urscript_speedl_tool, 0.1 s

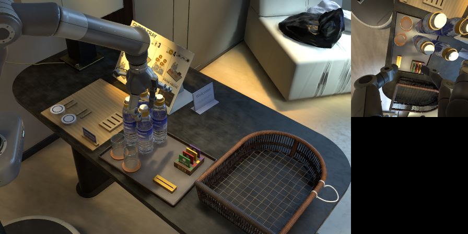R -91 888 1050, 8 100 1, 48 -4 88, 58, tips 0 -42 176, 30 124 157, 0 40 178, -30 125 157. Base. Camera 1934, 1 66 75, 100 -2 0

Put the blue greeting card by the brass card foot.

speedl(in_tool([0.135, -0.064, 0.024, 0.09, -0.16, 1.49]), a=5)
rq_move(156)
set_thumb([0.000, 0.000, 0.000])
set_index([0.000, 0.000, 0.000])
set_middle([0.000, 0.000, 0.000])
set_ring([0.000, 0.000, 0.000])
set_base([0.000, 0.000, 0.00])
